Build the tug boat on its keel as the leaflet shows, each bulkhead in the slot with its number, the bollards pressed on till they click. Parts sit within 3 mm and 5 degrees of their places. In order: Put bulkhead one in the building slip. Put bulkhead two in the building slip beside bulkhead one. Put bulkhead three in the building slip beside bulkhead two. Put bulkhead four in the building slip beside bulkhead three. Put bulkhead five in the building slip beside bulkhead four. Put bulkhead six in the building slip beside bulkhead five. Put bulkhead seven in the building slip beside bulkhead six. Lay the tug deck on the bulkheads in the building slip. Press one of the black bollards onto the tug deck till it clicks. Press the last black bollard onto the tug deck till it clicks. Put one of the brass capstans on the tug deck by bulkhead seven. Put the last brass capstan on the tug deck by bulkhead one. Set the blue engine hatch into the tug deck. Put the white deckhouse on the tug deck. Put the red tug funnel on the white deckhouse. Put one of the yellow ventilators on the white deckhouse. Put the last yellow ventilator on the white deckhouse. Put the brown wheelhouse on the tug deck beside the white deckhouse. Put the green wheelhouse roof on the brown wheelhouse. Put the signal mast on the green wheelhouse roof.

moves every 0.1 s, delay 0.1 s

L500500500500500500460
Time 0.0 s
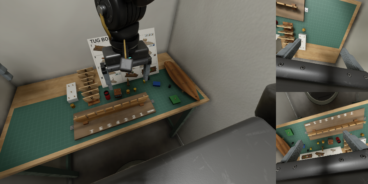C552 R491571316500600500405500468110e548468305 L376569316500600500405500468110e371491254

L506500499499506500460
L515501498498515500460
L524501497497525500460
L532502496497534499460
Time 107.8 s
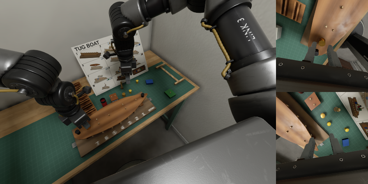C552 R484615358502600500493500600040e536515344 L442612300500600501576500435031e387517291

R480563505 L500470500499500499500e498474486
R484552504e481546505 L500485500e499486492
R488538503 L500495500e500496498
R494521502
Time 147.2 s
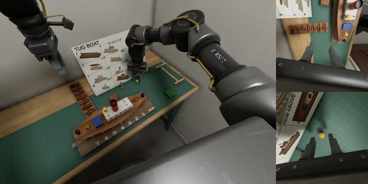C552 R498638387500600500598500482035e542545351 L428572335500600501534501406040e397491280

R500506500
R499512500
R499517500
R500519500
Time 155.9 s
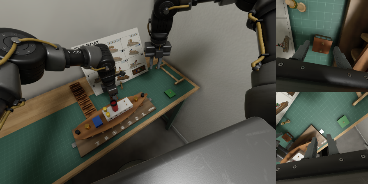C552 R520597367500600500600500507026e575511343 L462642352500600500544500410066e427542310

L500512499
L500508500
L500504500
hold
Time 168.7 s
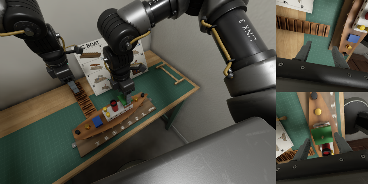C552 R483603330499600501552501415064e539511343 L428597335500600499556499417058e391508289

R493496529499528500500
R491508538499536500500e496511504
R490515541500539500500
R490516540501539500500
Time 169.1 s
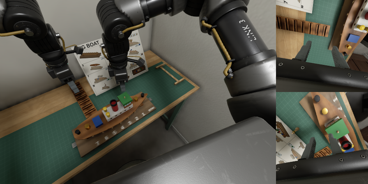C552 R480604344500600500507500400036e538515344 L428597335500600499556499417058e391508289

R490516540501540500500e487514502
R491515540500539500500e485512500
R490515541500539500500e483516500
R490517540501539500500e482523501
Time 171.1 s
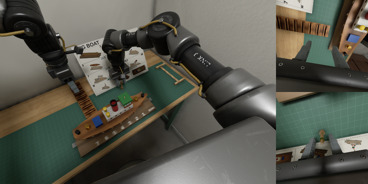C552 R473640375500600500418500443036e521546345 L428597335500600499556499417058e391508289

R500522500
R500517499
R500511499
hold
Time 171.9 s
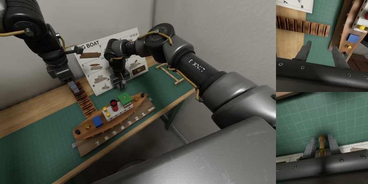C552 R472648375500600500418500443018e520552345 L428597335500600499556499417058e391508289

hold
hold
hold
R500484500
R500467500e505474502
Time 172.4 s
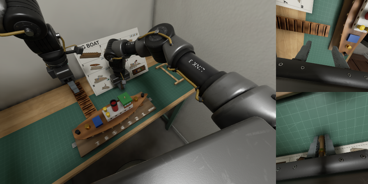C552 R473646375500600500418500443017e521551345 L428597335500600499556499417058e391508289

R501453499500499500500e509464503
R502449493500497500500e510461501
R504448484500492500500
R507453471499486500500
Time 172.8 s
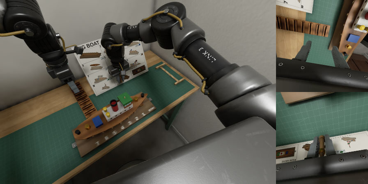C552 R473625372499600501421500439017e526534346 L428597335500600499556499417058e391508289

R511460457499480500500
R514467445499474499500
R515472439499471499500e520471497
R515473438499470499500e516472495
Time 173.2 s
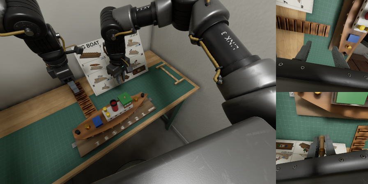C552 R478610351499600501447500415017e536520346 L428597335500600499556499417058e391508289

R514476442499472499500e511476494
R512481449499476499500e506481494
R509495464499483500500e501491496
R505508480499491500500
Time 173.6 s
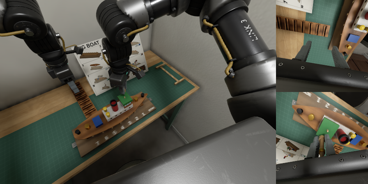C552 R483602330499600501478501402017e539512344 L428597335500600499556499417058e391508289

R501509491499496500500
hold
hold
hold
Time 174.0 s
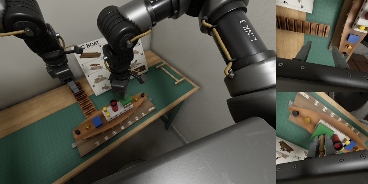C552 R483605328499600500482500402016e539513343 L428597335500600499556499417058e391508289

R500501500
R500502501
R500503501
R500504500
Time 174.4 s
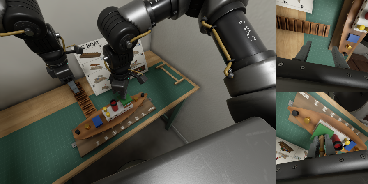C552 R483605328499600500482500402016e539514344 L428597335500600499556499417058e391508289

R500505500
R500505500
R500505500
R500505500
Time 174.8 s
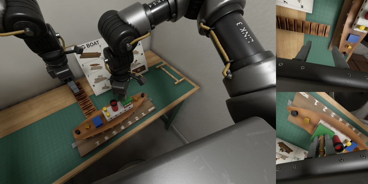C552 R483607328499600500482500402016e538516344 L428597335500600499556499417058e391508289

R500505500
hold
hold
R500501499500500501510
hold
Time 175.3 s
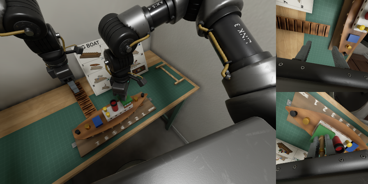C552 R483609328499600500482500402016e538517345 L428597335500600499556499417058e391508289

R500501500
hold
hold
hold
R508489497500500500540
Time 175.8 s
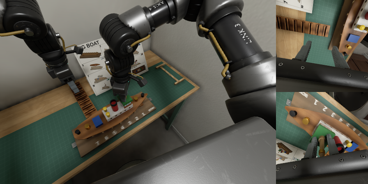C552 R483609328499600500482500402027e539517345 L428597335500600499556499417058e391508289

R518477494500500501540
R528463492500500501539
R534455491
R536451490e542463484
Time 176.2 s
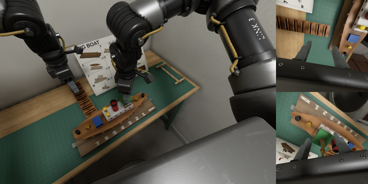C552 R492597325497600500482500402077e551507343 L428597335500600499556499417058e391508289

R537451489e545454474
R536450489e547456470
R535453489e545468472
R529460491
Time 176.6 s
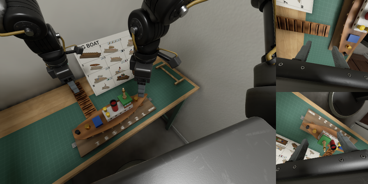C552 R507577321497600501482500402080e571491332 L428597335500600499556499417058e391508289

R522472494
R511485498
R503494500
R499499500
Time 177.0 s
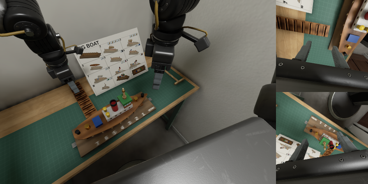C552 R515567319497600500482500402080e578487327 L428597335500600499556499417058e391508289

hold
hold
hold
hold
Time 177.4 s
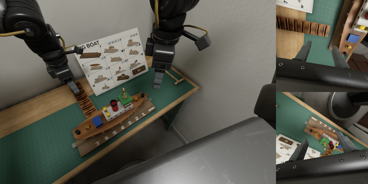C552 R515567319498600500482500402080e578487327 L428597335500600499556499417058e391508289

hold
hold
hold
hold
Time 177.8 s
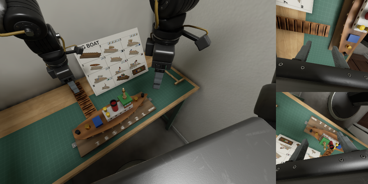C552 R515567319498600500482499402080e578487327 L428597335500600499556499417058e391508289

hold
hold
hold
hold
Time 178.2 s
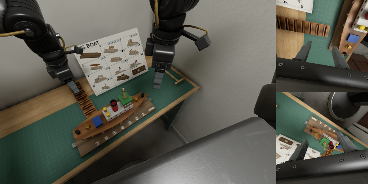C552 R515567319498600500482499402080e578487327 L428597335500600499556499417058e391508289

done
